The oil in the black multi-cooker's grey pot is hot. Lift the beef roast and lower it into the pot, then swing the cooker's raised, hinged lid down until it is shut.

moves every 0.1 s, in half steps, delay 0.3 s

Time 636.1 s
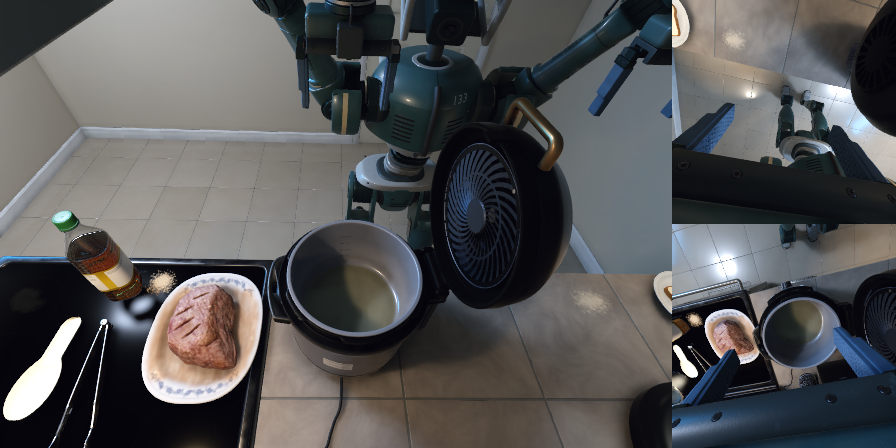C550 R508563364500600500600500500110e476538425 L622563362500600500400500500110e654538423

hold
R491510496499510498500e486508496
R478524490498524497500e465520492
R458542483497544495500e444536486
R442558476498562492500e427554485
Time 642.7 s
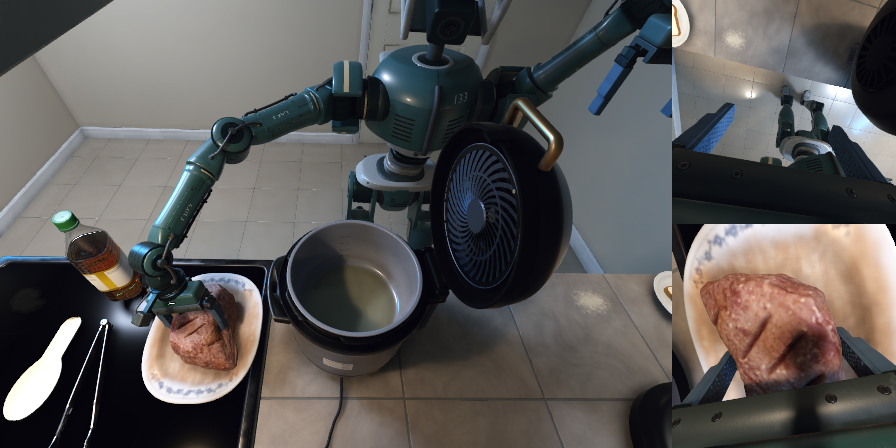C550 R429682323524594476403525500110e446607400 L623563363499600499400499500110e654538423

R503524501504498507490
R503522501506500506490
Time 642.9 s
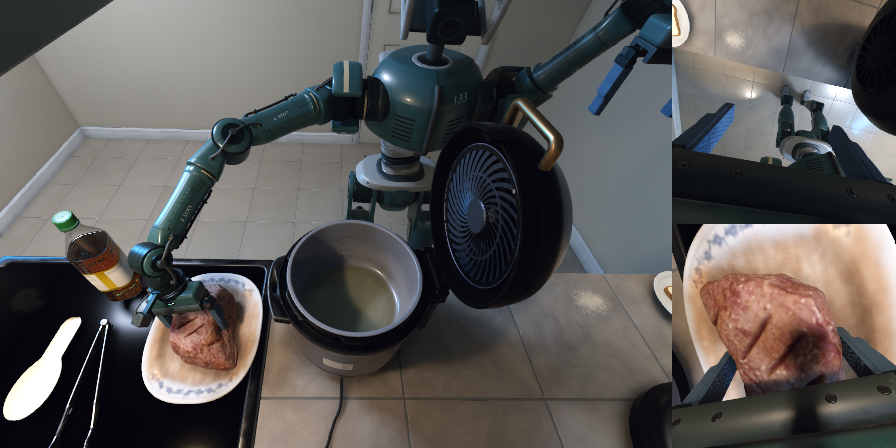C550 R429682323524594476403525500110e446607400 L623563363499600500400499500110e654538423

R503522501505500504490
R503524501503498505490
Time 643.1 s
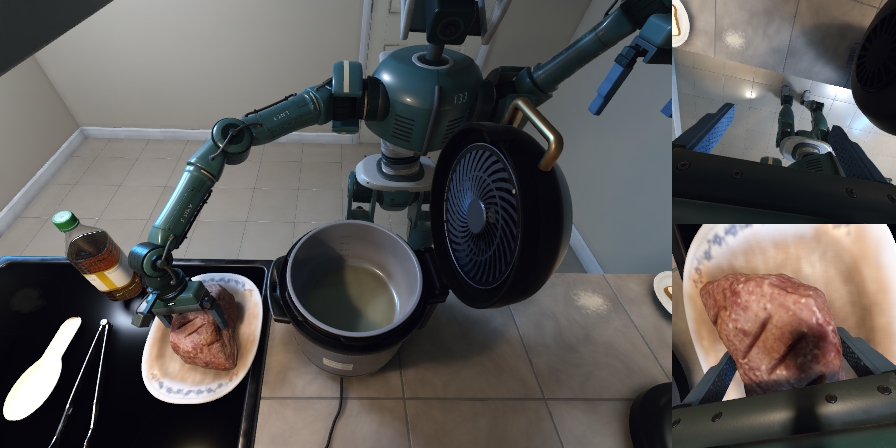C550 R429682323524594476403525500106e446607400 L623563363499600499400499500110e654538423

R501522502504498507490
R503522501504500507490
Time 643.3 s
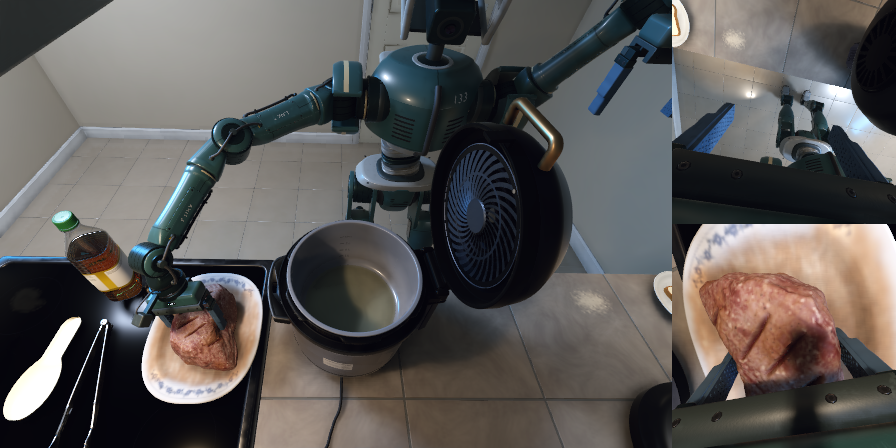C550 R429682323524594477403525501100e447607400 L622563363499600499400499500110e654538423

R503524501504500507490
R501520502504498507490
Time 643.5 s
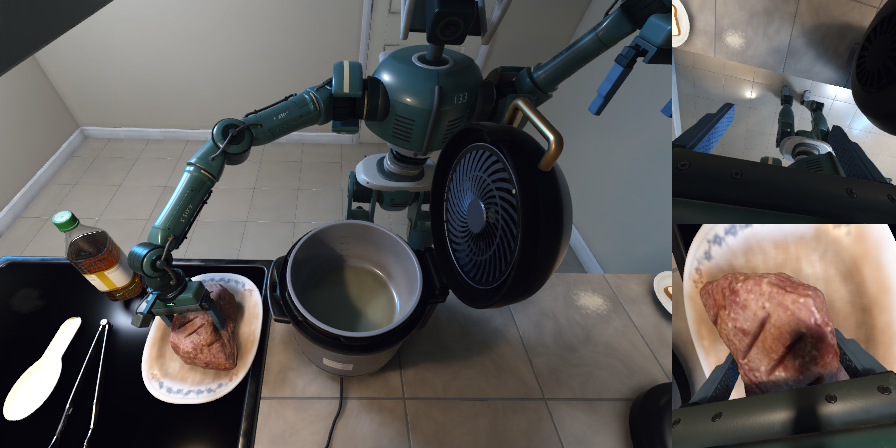C550 R429682323524594476403525500095e447607400 L622563363499600499400499500110e654538423

R501504502505498504490
R503486501505500504490e495488507
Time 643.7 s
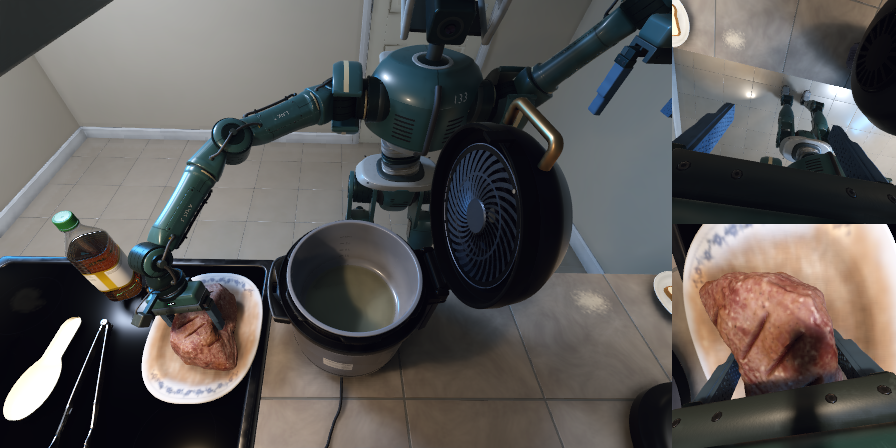C550 R429682323524594476403525501092e446607400 L623563363499600499400499500110e654538423

R503468501503500505490e487484514
R503454501500498504490
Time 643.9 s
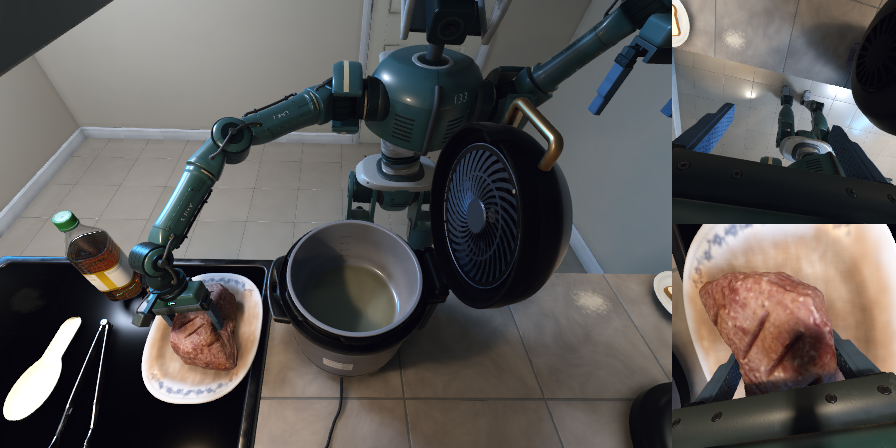C550 R429682323524594477403525500089e446607401 L622563363499600499400499500110e654538423

R502442496499500503490
R501440497499500503490
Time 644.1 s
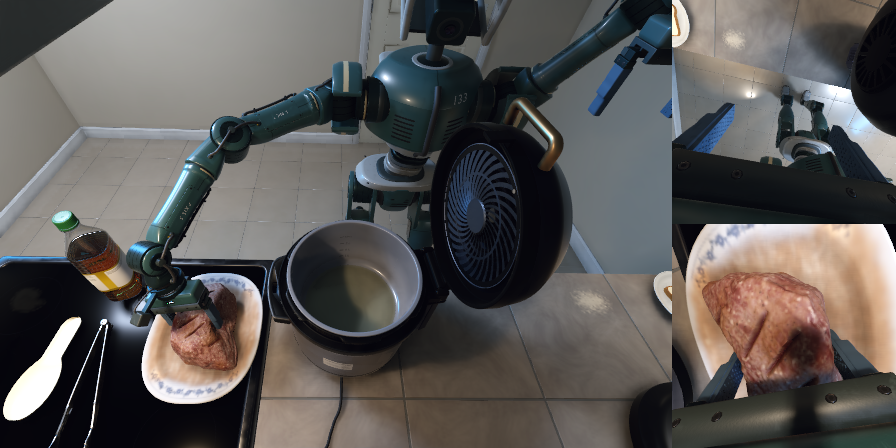C550 R429680323523595478403524501086e445605402 L622563362500600500400500500110e654539423

R500450500500500500490
R499474503499500498490
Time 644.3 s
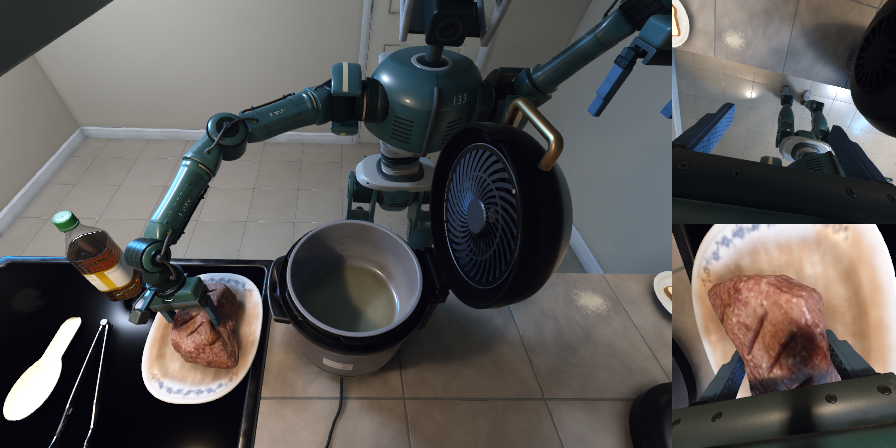C550 R429676323522595478403523500084e444603403 L622563362500600500400500500110e654538423

R501488502499500498490
R501492502499500498490
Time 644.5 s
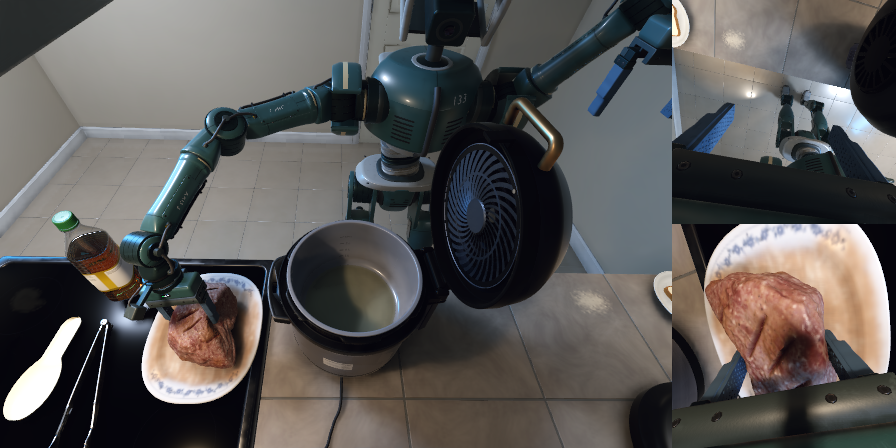C550 R429670323521595478402521500082e444601404 L622563362500600500400500500110e654538423

R503492501499500498490
hold
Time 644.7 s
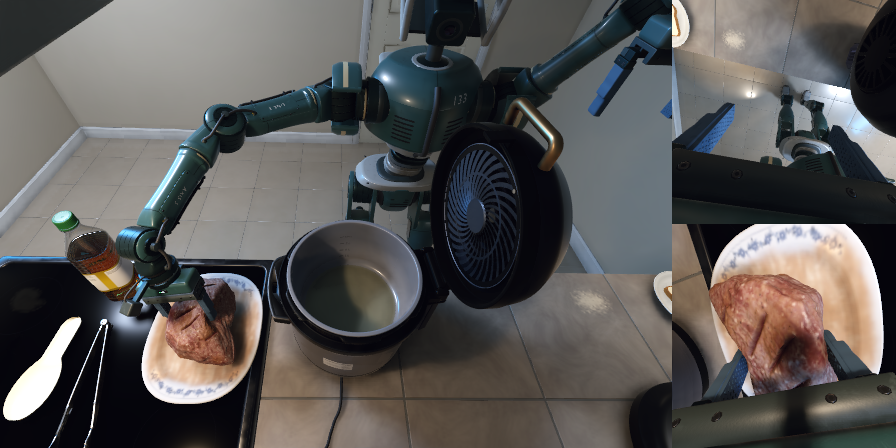C550 R429669323521595478402522500080e444601404 L622563362500600500400500500110e654538423

hold
hold
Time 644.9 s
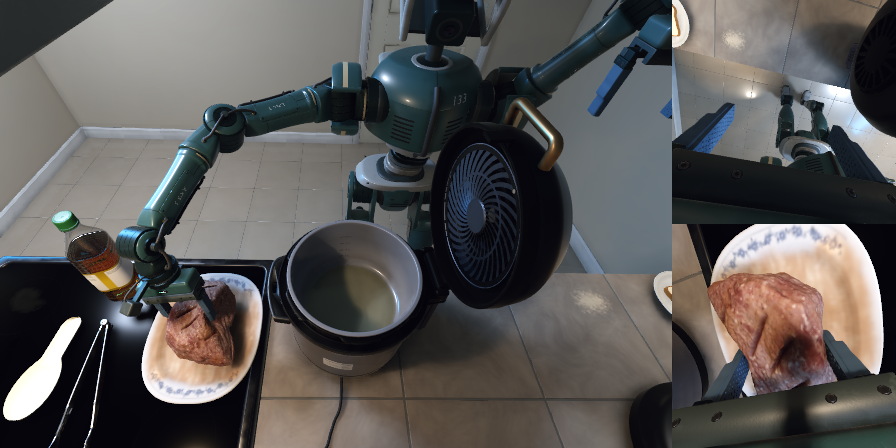C550 R429669323521595478402522500079e444601404 L622563362500600500400500500110e654538423

hold
hold
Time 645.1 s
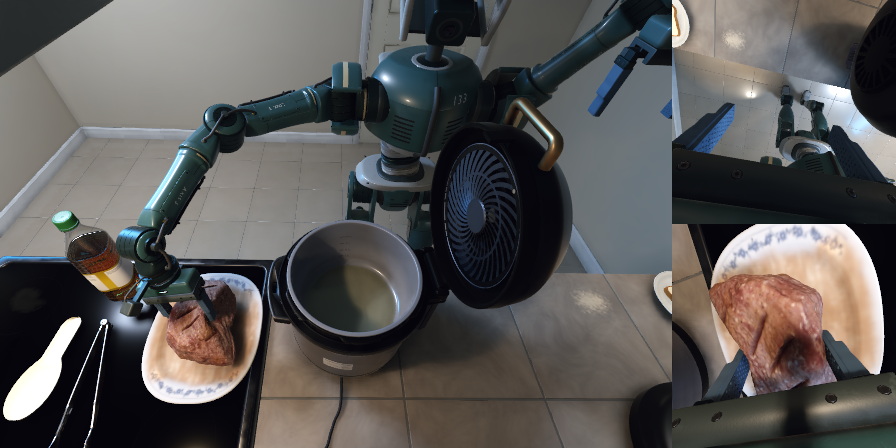C550 R429669323521595478402522500079e444601404 L622563362500600500400500500110e654538423

R502470503502500499500
R502446503503500501500
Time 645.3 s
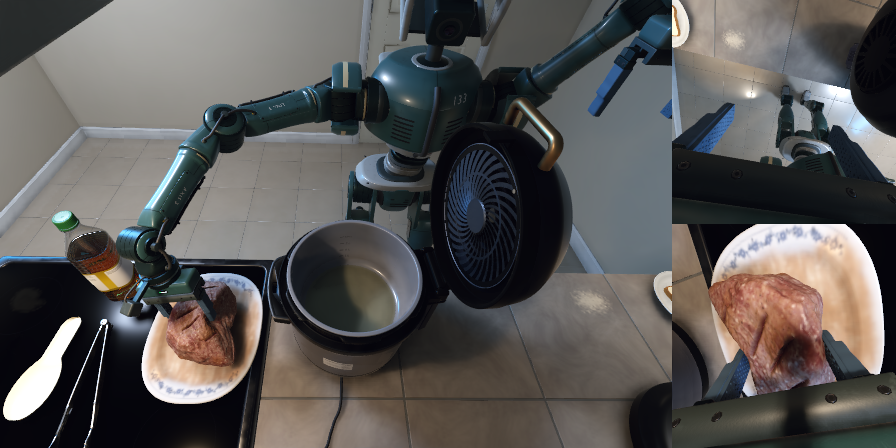C550 R429669323521595478402522500078e444601404 L622563362500600500400500500110e654538423

R504420502503500501500
R505408504504500500500
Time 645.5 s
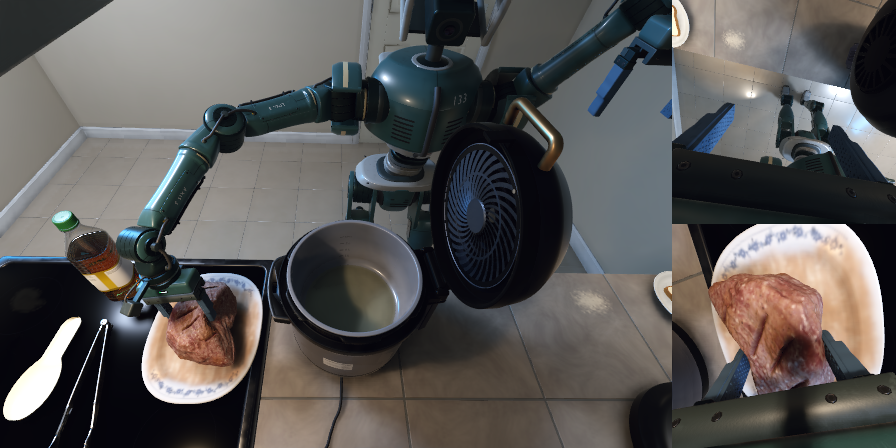C550 R429669323521595478402522500078e444600404 L622563362500600500400500500110e654538423

R506394503504500500500
R506386503505498501500
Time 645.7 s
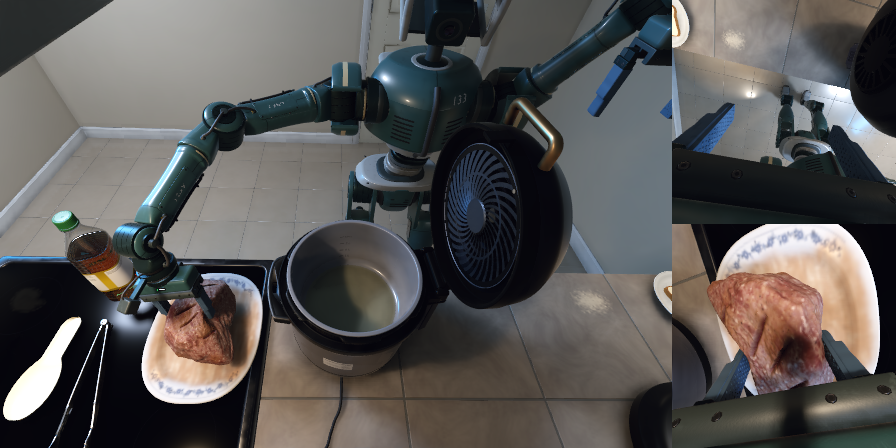C550 R430663323520596479402521500078e444597405 L622563362500600500400500500110e654538423

R506384503507498500490
R509382504507498500500
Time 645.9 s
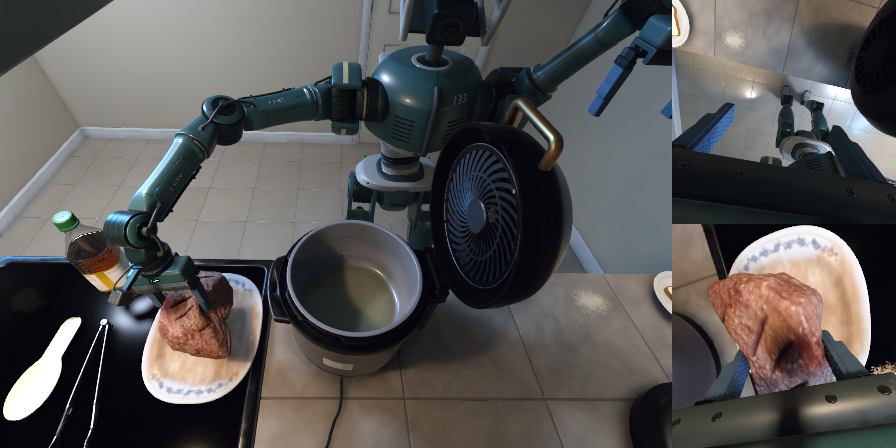C550 R430653323520596481402520501078e444593405 L622563362500600500400500500110e654538423

R516384504505500501500
R526388506505500501490
